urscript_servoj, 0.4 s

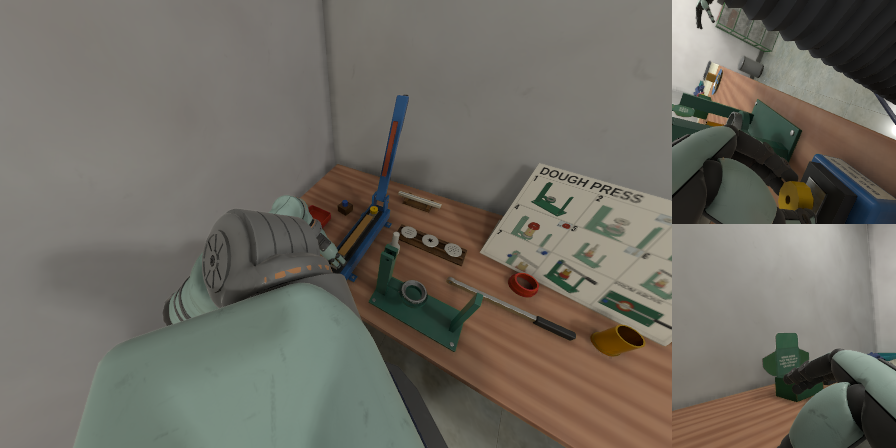R joints -17 41 7 119 58 -14 42, 428 -348 193, 65 60 -47, 76 -48 43, 81, tips 13 -10 103, 18 89 104, 3 90 105. L joints -39 21 42 125 115 -104 -64, 151 429 85, 27 12 -96, -42 91 0, 23, tips 14 -21 105, 18 -57 106, 4 -57 105. Torso joints 297. Base. Head 68 46. Camera 56 74 645, 20 64 -74, 93 -37 -7
servoj([-0.3040, 0.7148, 0.1257, 2.0717, 1.0100, -0.2483, 0.7389]) # right
rq_move(0) # right
set_thumb([0.013, -0.010, 0.103]) # right
set_index([0.018, 0.089, 0.104]) # right
set_middle([0.003, 0.090, 0.105]) # right
servoj([-0.6828, 0.3636, 0.7316, 2.1809, 2.0082, -1.8132, -1.1195]) # left
rq_move(181) # left
set_thumb([0.014, -0.021, 0.105]) # left
set_index([0.018, -0.057, 0.106]) # left
set_middle([0.004, -0.057, 0.105]) # left
set_torso([0.297])
set_base([0.000, 0.000, 0.0000])
set_head([1.1937, 0.8082])

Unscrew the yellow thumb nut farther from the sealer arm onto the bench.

servoj([-0.3046, 0.7147, 0.1267, 2.0728, 1.0102, -0.2489, 0.7393]) # right
servoj([-0.7313, 0.4297, 0.7435, 2.1270, 2.1716, -1.9324, -1.2630]) # left
rq_move(161) # left
set_thumb([0.014, -0.018, 0.105]) # left
set_index([0.018, -0.061, 0.106]) # left
set_middle([0.004, -0.061, 0.106]) # left
set_base([0.000, 0.000, 0.0001])
set_head([1.1923, 0.8080])
